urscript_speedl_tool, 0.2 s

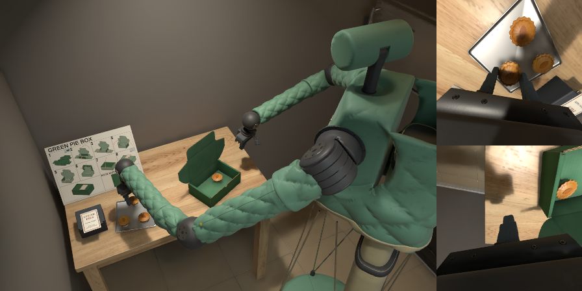R 83 1335 1501, -20 96 17, -66 0 -75, 0. L -449 1383 1196, -2 100 0, -66 -1 -75, 45. Base. Camera 1466, -2 66 75, 100 3 0

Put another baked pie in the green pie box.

speedl(in_tool([0.002, -0.001, -0.003, 0.00, 0.00, 0.00]), a=5) # right
rq_move(255) # right
speedl(in_tool([0.185, -0.162, -0.101, 0.00, 0.00, 0.00]), a=5) # left
rq_move(155) # left
set_base([0.000, 0.000, 0.00])
